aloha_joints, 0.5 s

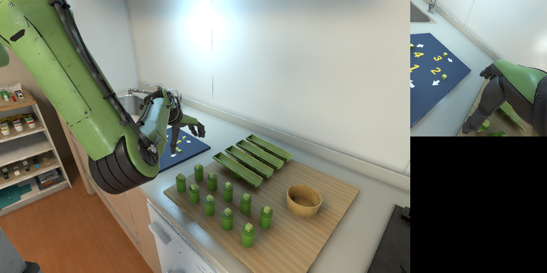R joints -15 27 113 -64 44, 409 -323 132, 5 -1 -100, 88 -48 5, 96, tips 15 -19 120, 21 111 122, 4 113 122, -13 113 118. Torso joints 924. Base. Camera -264 -505 532, 87 14 -48, 15 -99 -3
[-0.270, 0.467, 1.975, -1.122, 0.769, 1.00, 0.015, -0.019, 0.120, 0.021, 0.111, 0.122, 0.004, 0.113, 0.122, -0.013, 0.113, 0.118, 0.924, 0.000, 0.000, 0.000]

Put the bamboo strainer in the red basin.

[-0.247, 0.595, 1.942, -1.222, 1.002, 1.00, 0.016, -0.019, 0.120, 0.021, 0.115, 0.119, 0.004, 0.113, 0.122, -0.013, 0.113, 0.118, 0.924, 0.000, 0.000, 0.000]
